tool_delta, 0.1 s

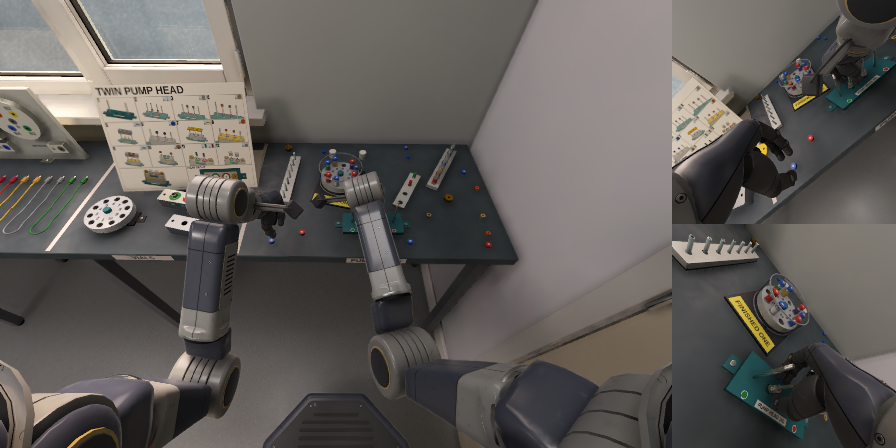R 84 593 493, 21 98 0, 2 0 100, 21, tips 15 29 125, 24 64 126, 7 65 126, -10 41 64, -22 40 58. L -140 507 386, 0 100 -1, -14 -1 -99, 20, tips 15 -29 125, 24 -64 126, 7 -64 125, -10 -41 66, -21 -39 60. Base. Head 0 52. Camera 635, 0 79 61, 100 0 0

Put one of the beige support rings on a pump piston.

R493501473500500500499t500500500i500501500m500500500r500500501l500499501 L500500500500500500499t500500500i500500500m500500500r500500500l500500500 B500500500
